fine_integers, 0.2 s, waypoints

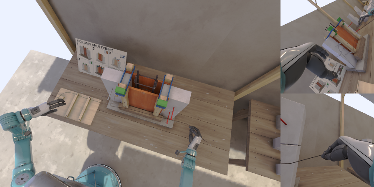R 698 -561 207, 86 30 -43, 52 -50 69, 0, tips 14 48 124, 23 44 124, 5 49 127. L 556 236 363, 50 -28 -82, -57 61 -56, 66, tips 15 -6 125, 21 -87 126, 4 -87 126. Base. Camera 460 -260 1203, 35 8 -93, 29 -96 2
69815,-56133,20730,20042,13824,14882,0,1369,4834,12363,2270,4423,12359,507,4903,12662,55601,23627,36315,-10572,24754,-6744,6590,1537,-609,12459,2123,-8708,12584,449,-8690,12560,0,0,0

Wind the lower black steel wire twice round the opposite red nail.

69608,-56046,23051,19447,14711,13734,0,1689,6731,11508,1884,3355,11910,508,3958,12150,55577,23593,36333,-10570,24754,-6738,6617,1504,-542,12458,2119,-8738,12574,455,-8697,12558,-1,-3,0
